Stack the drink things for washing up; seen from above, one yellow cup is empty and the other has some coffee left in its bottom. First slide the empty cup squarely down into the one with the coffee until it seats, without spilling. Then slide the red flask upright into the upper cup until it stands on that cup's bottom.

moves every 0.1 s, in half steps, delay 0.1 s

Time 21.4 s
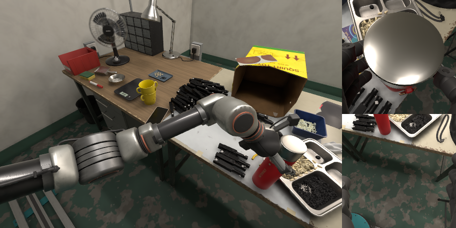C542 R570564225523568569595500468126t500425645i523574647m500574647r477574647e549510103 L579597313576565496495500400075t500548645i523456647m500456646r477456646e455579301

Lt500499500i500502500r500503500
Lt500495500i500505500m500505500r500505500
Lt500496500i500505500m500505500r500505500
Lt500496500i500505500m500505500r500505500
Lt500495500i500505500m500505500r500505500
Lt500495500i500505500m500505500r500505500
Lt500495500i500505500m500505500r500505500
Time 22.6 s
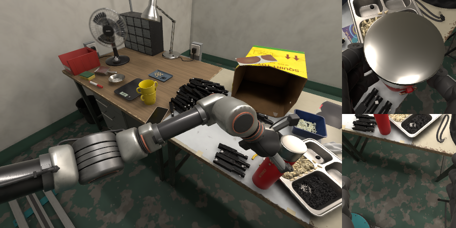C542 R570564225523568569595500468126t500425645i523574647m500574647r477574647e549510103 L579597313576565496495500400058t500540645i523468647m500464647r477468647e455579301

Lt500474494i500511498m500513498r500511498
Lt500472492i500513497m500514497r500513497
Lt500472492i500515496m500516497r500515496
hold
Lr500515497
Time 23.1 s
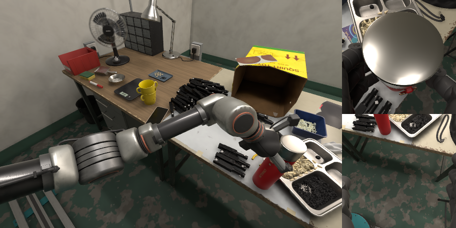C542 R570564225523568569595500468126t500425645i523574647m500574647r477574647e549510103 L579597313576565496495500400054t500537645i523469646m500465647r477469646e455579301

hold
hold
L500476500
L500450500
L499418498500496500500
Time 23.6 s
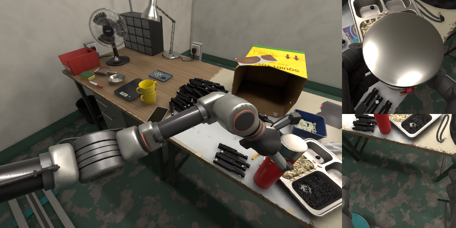C542 R570564225523568569595500468126t500425645i523574647m500574647r477574647e549510103 L579593313575566496495500400054t500537645i523469646m500465647r477469646e455576302

L494396499500490500500e510458513
L488388507500484500500
L479394519500482500500
L466406535500482500500e484448541
L452422549500480500500
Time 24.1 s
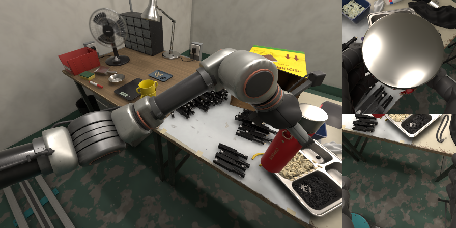C542 R570564225523568569595500468126t500425645i523574647m500574647r477574647e549510103 L574566317575566506509500400054t500537645i523469646m500465647r477469646e455564308

L439444561498480501500
L431462567498482501500
L428480573500484500500
L427492576500486500500e447514539
L427498576498486501500e448516534
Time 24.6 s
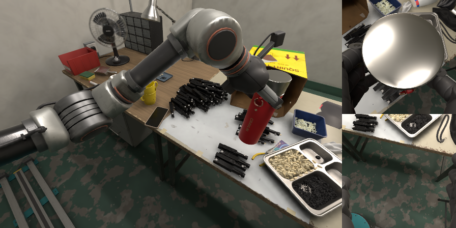C542 R570564225523568569595500468126t500425645i523574647m500574647r477574647e549510103 L556557336573566519525499403054t500537645i523469646m500465647r477469646e443563321

L426498574500484503500e445512533
L426498574501484502500e446510532
L427496576500486500500
L427496576500486500500
L426498574500486503500
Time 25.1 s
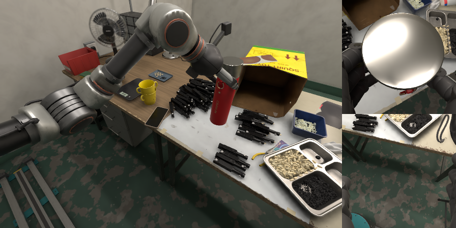C542 R570564225523568569595500468126t500425645i523574647m500574647r477574647e549510103 L536557357569567529539499408054t500537645i523469646m500465647r477469647e427565329

L426498574500484503500e452504520
L426498574500484500500
L428498573500486500500
L427496576500486500500
L427496576500484500500
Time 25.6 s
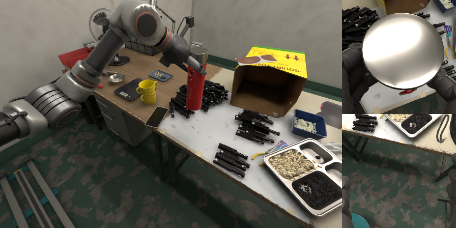C542 R570564225523568569595500468126t500425645i523574647m500574647r477574647e549510103 L516557378564567537551499414054t500537645i523469646m500465647r477469647e413566335

L428496573501484502500e459496512
L428496573500484503500e463498509
L426498574498486501500
L426498574500486500500
L426496574501484502500
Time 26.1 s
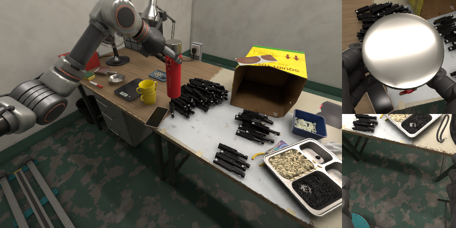C542 R570564225523568569595500468126t500425645i523574647m500574647r477574647e549510103 L495558399557568546563499422054t500537645i523469646m500465647r477469647e402564338

L426496574501484502500
L428496573500484500500
L428496573500484500500e477486506
L428496573500486500500e481486505
L429498572501486502500e482484504
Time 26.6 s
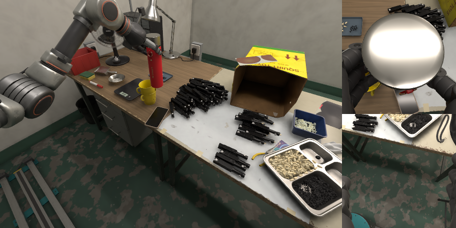C542 R570564225523568569595500468126t500425645i523574647m500574647r477574647e549510103 L475558420550569553573499432054t500537645i523469646m500465647r477469647e394560340

L432502569501486502500
L450512550503490500500
L471520528502492499500
L487516510500496500500
hold
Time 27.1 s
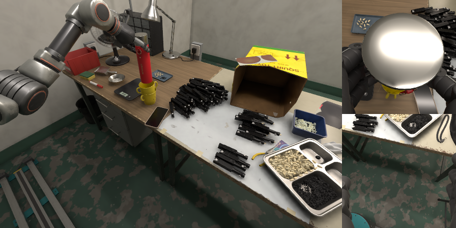C542 R570564225523568569595500468126t500425645i523574647m500574647r477574647e549510103 L464562433545569557579500438054t500537645i523469646m500465647r477469647e391558340

hold
hold
hold
hold
hold
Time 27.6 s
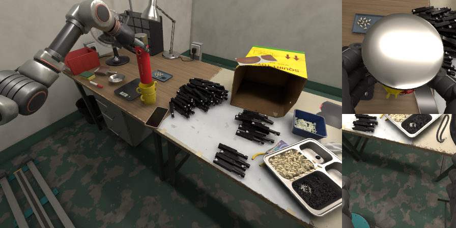C542 R570564225523568569595500468126t500425645i523574647m500574647r477574647e549510103 L464562432545569557579500438054t500537645i523469646m500465647r477469647e391558340

L500494497
hold
hold
hold
L499516496
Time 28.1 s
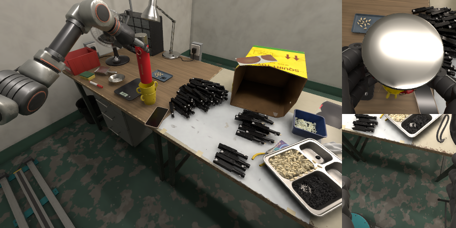C542 R570564225523568569595500468126t500425645i523574647m500574647r477574647e549510103 L464561432545569557579500438054t500537645i523469646m500465647r477469647e391558340

L499536496502500499500
L496552498502500496500
L493556498
L495558497502500496500
L495556497501500494500
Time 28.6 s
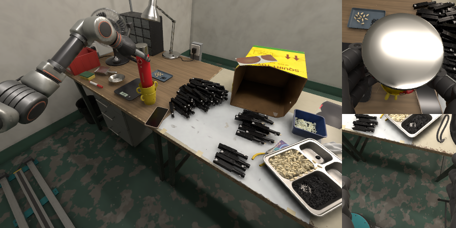C542 R570564225523568569595500468126t500425645i523574647m500574647r477574647e549510103 L463576432547567558579499438054t500537645i523469646m500465647r477469647e387568338

L496546498
L496534498500500497500
L496524498e495522491
L496514498500500497500
hold
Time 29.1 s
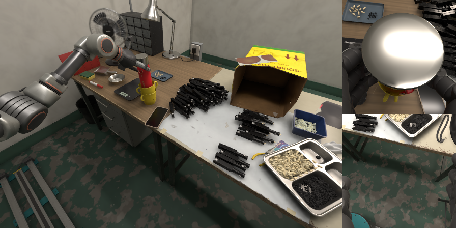C542 R570564225523568569595500468126t500425645i523574647m500574647r477574647e549510103 L462585432549566558578497438054t500537645i523469646m500465647r477469647e385574336

L499498498
hold
hold
L500498497t500480495i500510498m500512498r500512497
Lt500493499i500503499m500504499r500504499
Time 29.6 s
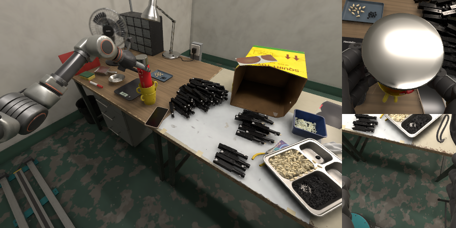C542 R570564225523568569595500468126t500425645i523574647m500574647r477574647e549510103 L462585432549565558578496438054t500537645i523469646m500465647r477469647e385574336

Lt500501500i500499500m500499500r500499500
Lt500501500i500499500r500499500
Lt500502500i500498500m500498500r500498500
L500500500t500502500i500498500m500498500r500498500
Lt500505500i500493500m500494500r500493500
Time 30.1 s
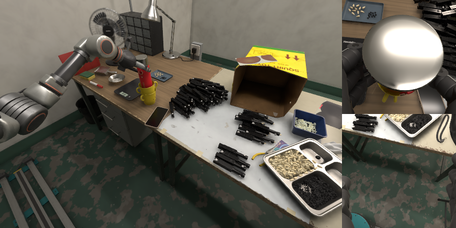C542 R570564225523568569595500468126t500425645i523574647m500574647r477574647e549510103 L462585432549565558578496438059t500540645i523467646m500463646r477466647e385574336

Lt500511500i500487500m500489500r500485500
Lt500509500i500487500m500491500
Lt500506500i500491500r500492500
hold
hold
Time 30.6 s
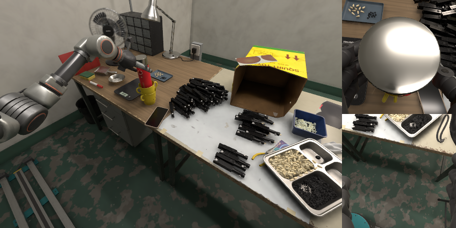C542 R570564225523568569595500468126t500425645i523574647m500574647r477574647e549510103 L462585432549565558578496438077t500548645i523454647m500453647r477453647e385574336

L498498497t500502500i500497500m500497500r500498500
L489490486t500508500i500492500m500492500r500493500
L479480473t500513500i500487500m500487500r500487500
L471472464t500515500i500486500m500486500r500486500
L465468456
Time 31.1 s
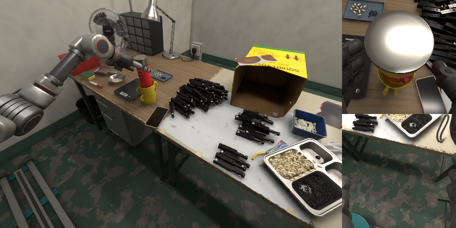C542 R570564225523568569595500468126t500425645i523574647m500574647r477574647e549510103 L458581426549565558579496438099t500558645i523442647m500442647r477442647e378575335

L458466447
L452466439
L448468434e432504482
L448470434
L459476448
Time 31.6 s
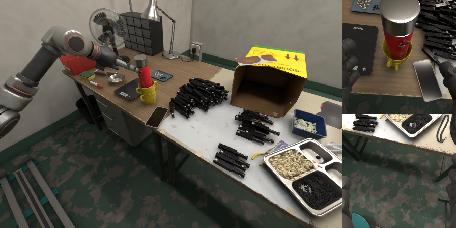C542 R570564225523568569595500468126t500425645i523574647m500574647r477574647e549510103 L445573410548565559579497438109t500564645i523437647m500437647r477437647e360576331

L471484464
L486492483
hold
hold
hold
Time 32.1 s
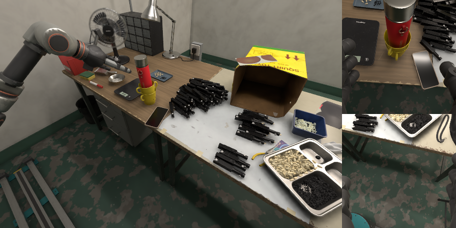C542 R570564225523568569595500468126t500425645i523574647m500574647r477574647e549510103 L441570405549565558579496438110t500565645i523437647m500437647r477437647e355575329

hold
hold
L498500501
hold
hold
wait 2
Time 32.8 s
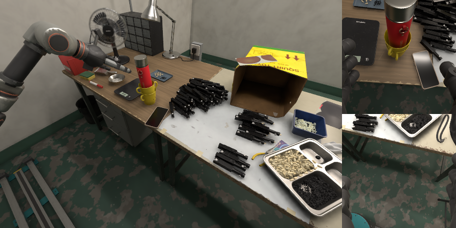C542 R570564225523568569595500468126t500425645i523574647m500574647r477574647e549510103 L441570405549565558578496438110t500565645i523437647m500437647r477437647e355575329

hold
hold
hold
hold
hold
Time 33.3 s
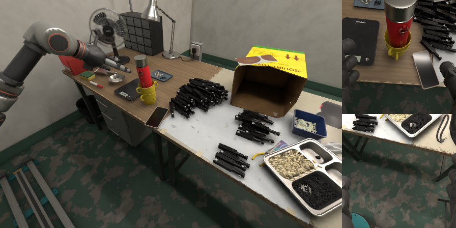C542 R570564225523568569595500468126t500425645i523574647m500574647r477574647e549510103 L441570405549565558578496438110t500565645i523437647m500437647r477437647e355575329

done
